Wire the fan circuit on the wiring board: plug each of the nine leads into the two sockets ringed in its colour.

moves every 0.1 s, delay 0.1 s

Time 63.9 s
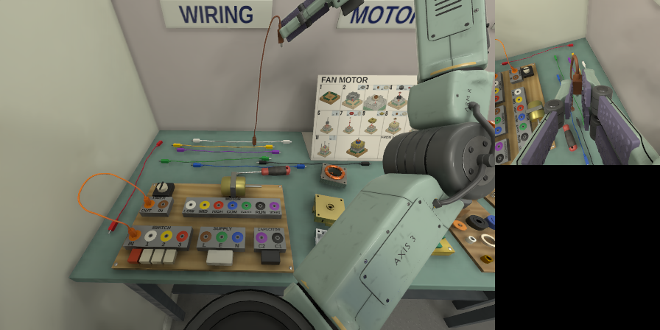C544 R523521381427563528536500593010e566547301

hold
hold
hold
hold
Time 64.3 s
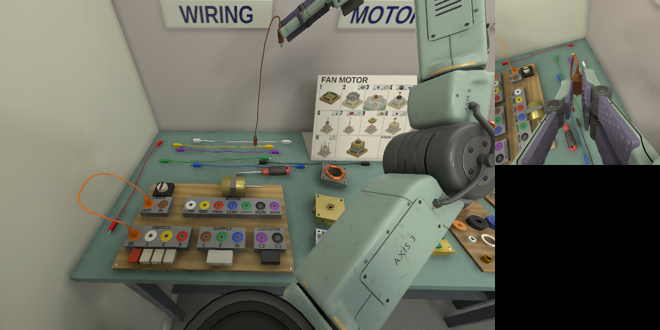C544 R523521381427563528536500593010e566547301

hold
hold
hold
hold
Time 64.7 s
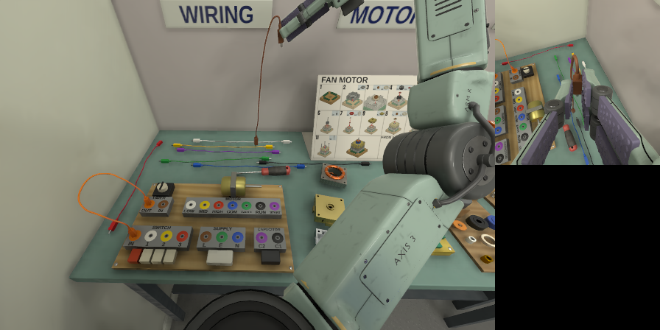C544 R523521381427563528536500593010e566547301

hold
hold
hold
R490502509
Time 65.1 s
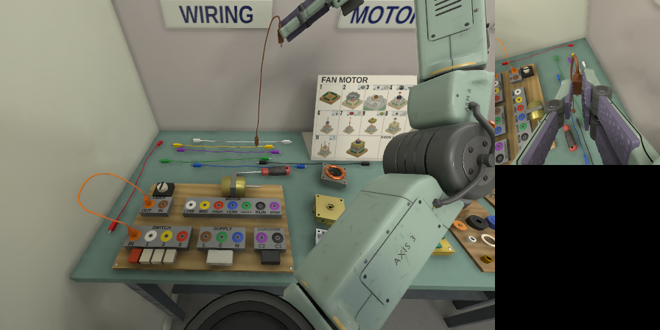C544 R523521381427563528536500593010e566547301

R479506518
R467514529
R460521537500499500500
R456525540500497500500
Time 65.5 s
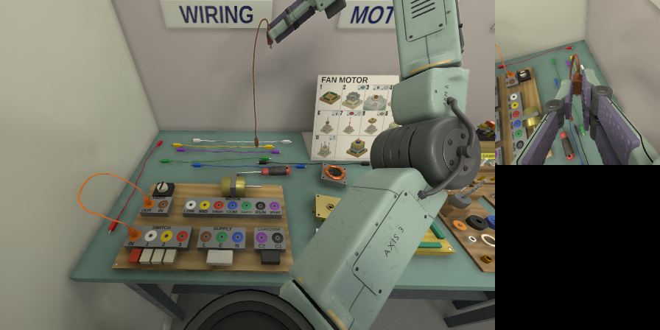C543 R516524388427563527536501593010e562548306

R456526540501496500500
R456531538501493500500e466507528
R460536534501491500500
R468546524501491500500
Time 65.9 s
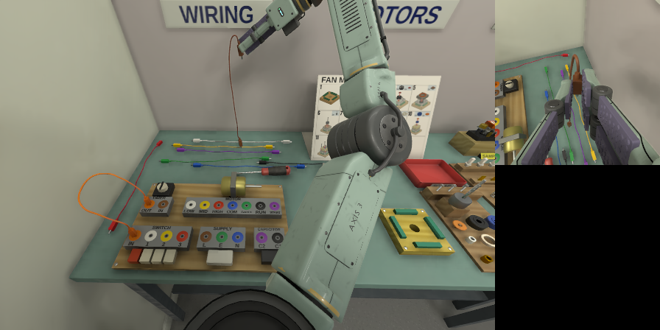C544 R497535404425563522529501596010e548550318

R475555513501491500500
R484560499500491500500e512541503
R488561486500491500500e522544497
R487554471500491500500e529545489
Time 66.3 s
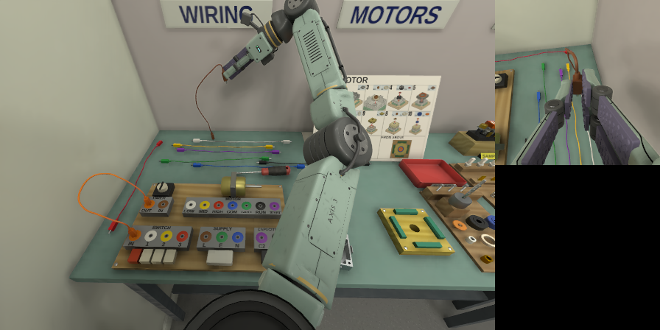C544 R486556410423563512516500599010e544562324

R483544459500491500500
R479532449499491500500
R477523443499490500500
R477518440499490500500e518526484
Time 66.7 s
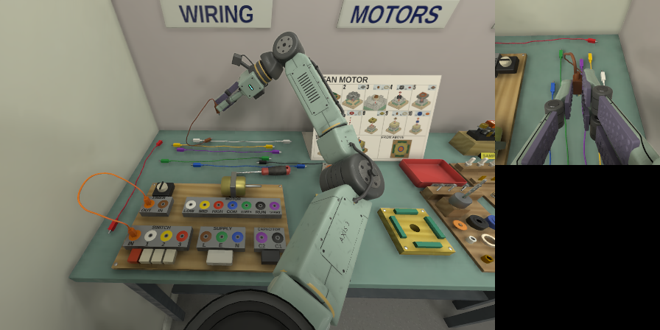C544 R479575394422563503504500600010e556580319

R478515445499491500500e515520485
R486509464499494500500
R495503486
hold
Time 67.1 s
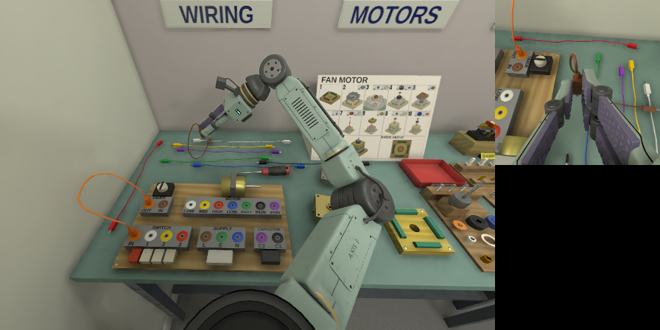C543 R470582373423563494493500600010e562589313

hold
hold
hold
hold
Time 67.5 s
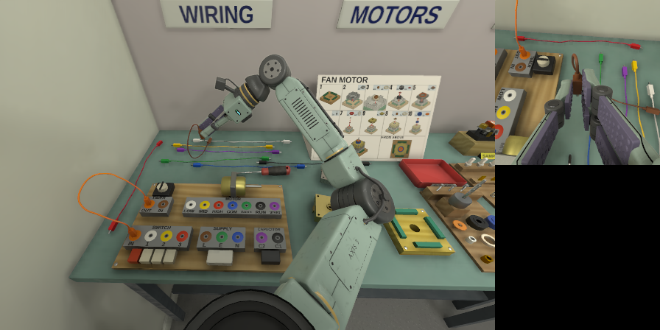C544 R470582373423563493492500600010e562589313

R500499500
hold
hold
hold
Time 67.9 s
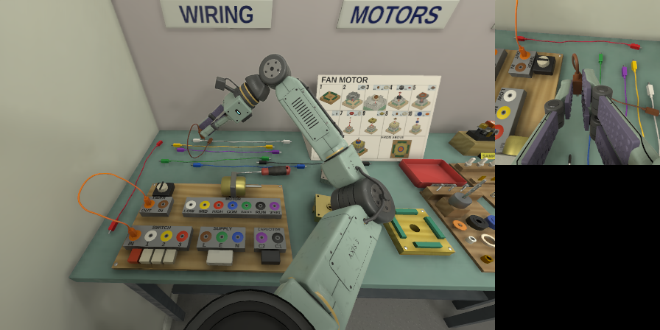C544 R470582373423563493492500600010e562589313

hold
Re506486496
Re512471491
Re514464488
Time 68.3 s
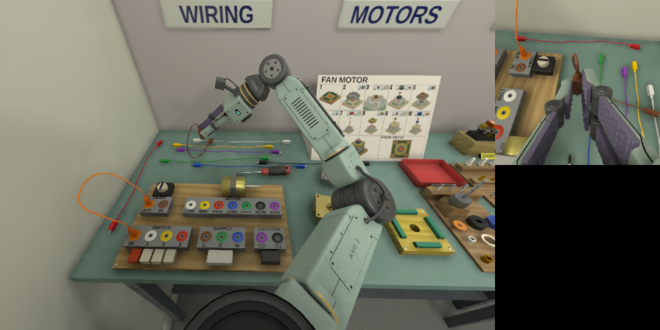C544 R470582373423563493492500600010e563587313

R500500500e511463488
Re509461487
Re506460487
Re503461488
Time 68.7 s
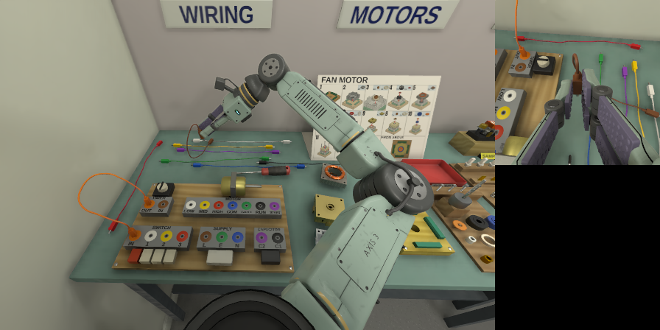C544 R470582373423563493492500600010e568572308

Re500463489
Re497463490
Re497473492
hold
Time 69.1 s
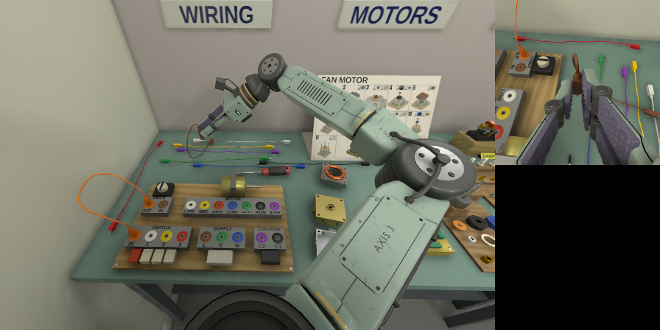C544 R470582373423563493492500600010e568556303

hold
R490508476500496500500e509518497
R480515452501492500500e515539497
R475518442501491500500e515542496
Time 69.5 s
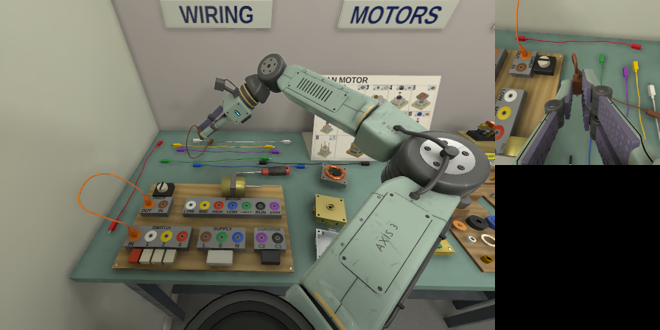C544 R469583369423563492490500599010e569555302

R475518443500491500500e510526495
R474522445499491500500e506514496
R472526450499491500500e501510501
R469532462500492500500e495510509
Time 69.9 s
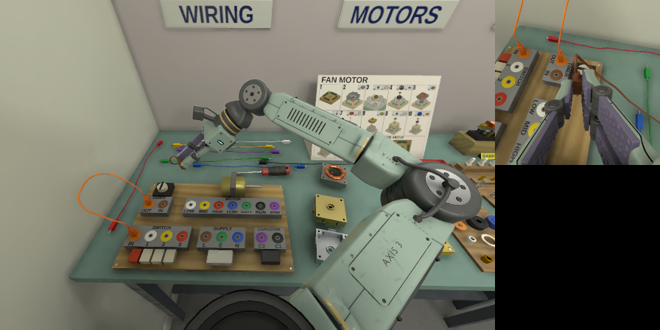C543 R458591346424563483478499598010e574567300

R468534477500495500500e489509516
R471526488
R477515492
R487506496
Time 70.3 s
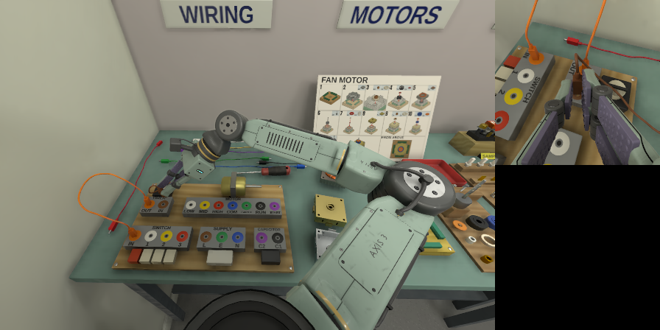C544 R445604334426563477470500595010e570571305

R496502499500500500500
hold
R500500500
R500500500
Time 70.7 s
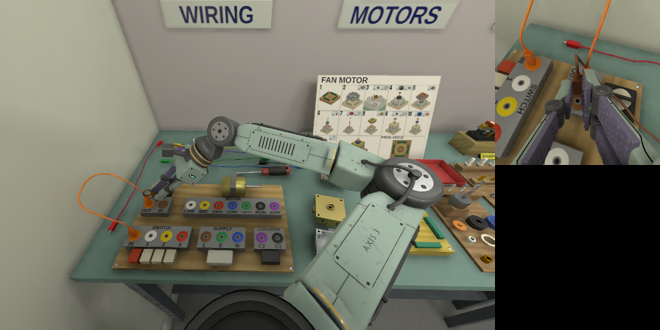C544 R442605333426563477470500595010e568571307

R501505501
R502510501
R502511501
R501508500
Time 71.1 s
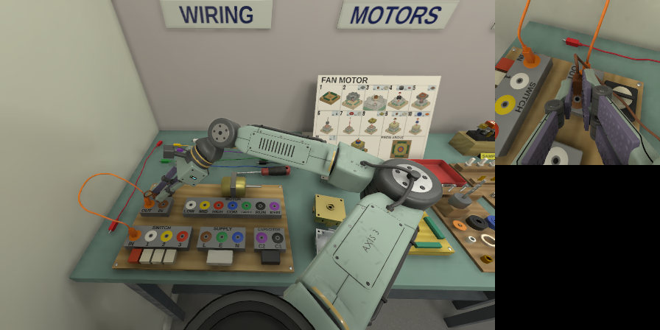C544 R442607333426563477470500595010e569572307

R501506500
R501504500
hold
R500503500
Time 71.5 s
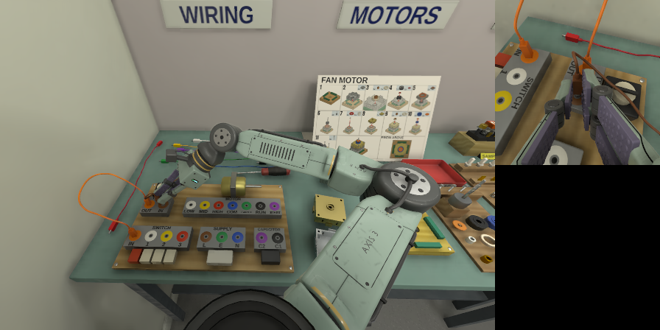C543 R443610334426563477470500595010e569573307

hold
hold
hold
R502501501502500495500
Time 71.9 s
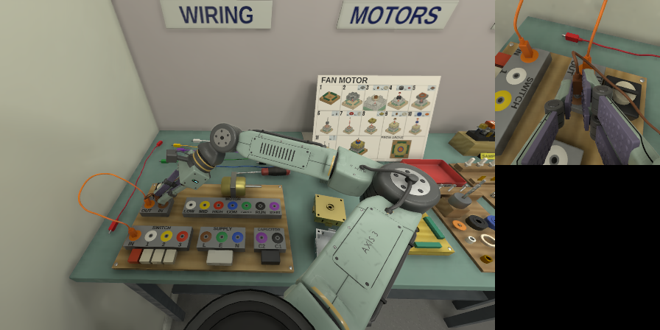C543 R443610334425563477470500595010e569574307

R503501501503500490500
R504500501504500487500
R503501501503500488500e490466503
R502505501502500492500
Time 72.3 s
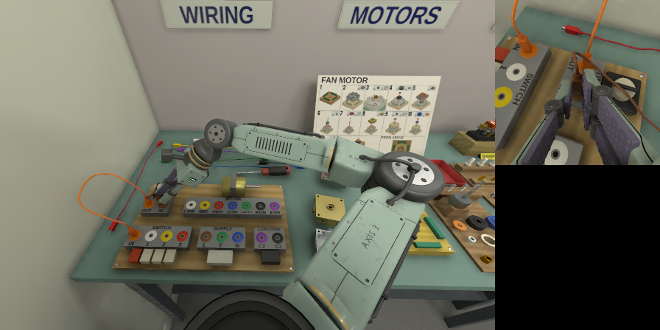C543 R444610334432571479470500595010e567566308

R502509501
R501511501
R501512501
R500511500
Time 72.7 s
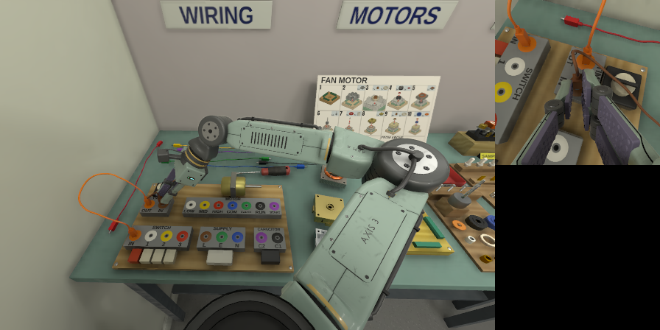C543 R444610334436574480470500595010e565561308

hold
hold
R500509500
R500510500
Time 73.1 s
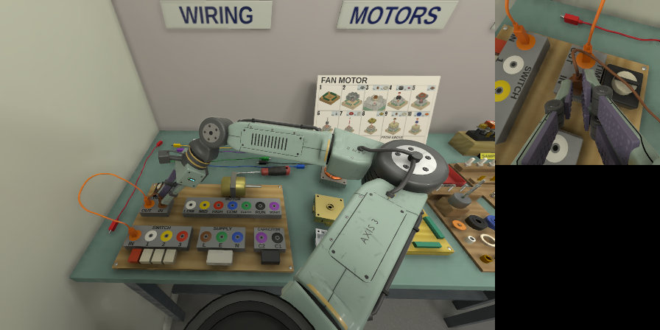C543 R444611334436574480470499595010e565562308

hold
hold
hold
R500504500
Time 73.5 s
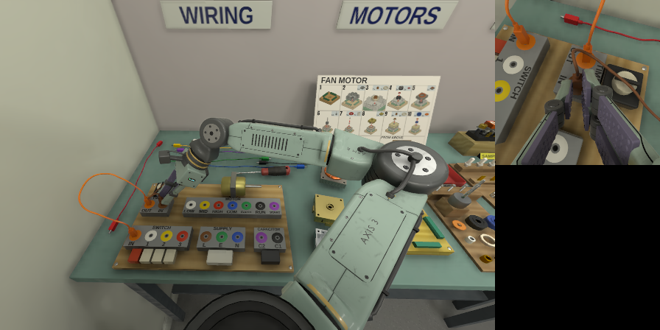C543 R444611334436574480470499595010e565562308

R500499500
R499498500
hold
R500498500
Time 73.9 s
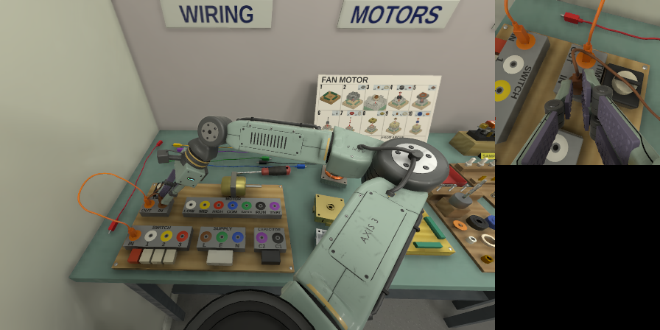C544 R444611334437576480470500595010e565561308

hold
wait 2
R500499500500500501510
R500499500500500501509
hold
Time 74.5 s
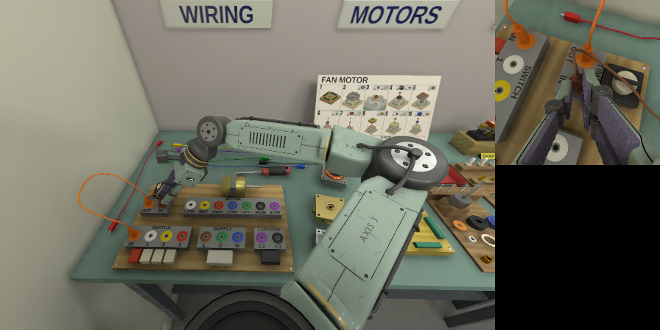C544 R444611334438576481470500595010e565560308

hold
R501500500
R507491502
R515479505500500499500
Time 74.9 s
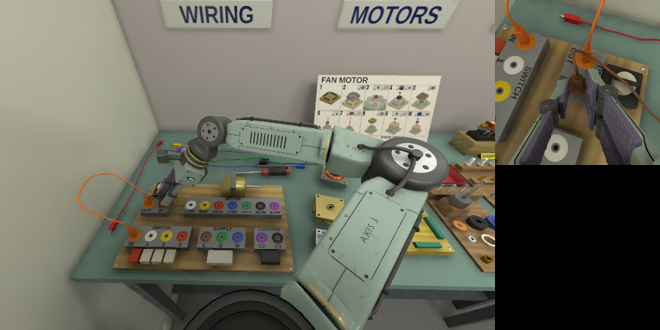C544 R444611334437575481470500595019e565561308

R526465510501501496500e507480484
R534458515503502492500e505472482
R540465525504503487500e502481489
R543480534504504485500e497489498
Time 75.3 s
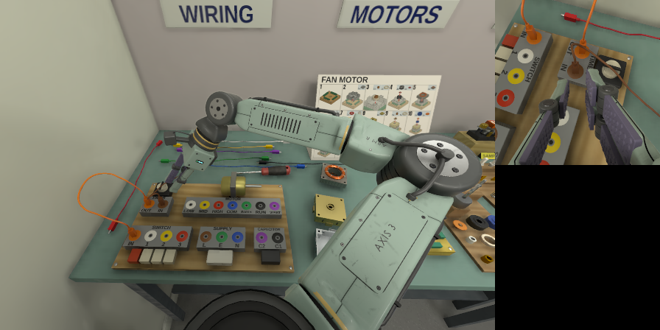C544 R454598338441579483472499596019e568554302

R546491542503505484500e495496504
R547495544503505483500e492491505
R548498544504505482500e490497510
R548499545504505482500e489496511
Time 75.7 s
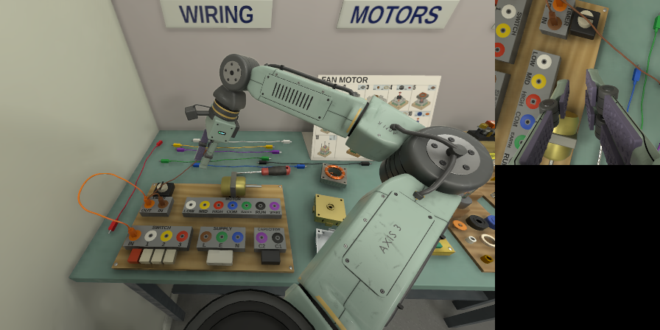C544 R473592354459591491478500597019e566551302

R547500544503505482500
R547499544503505482500
R548499545503505482500
R547499544503504482500
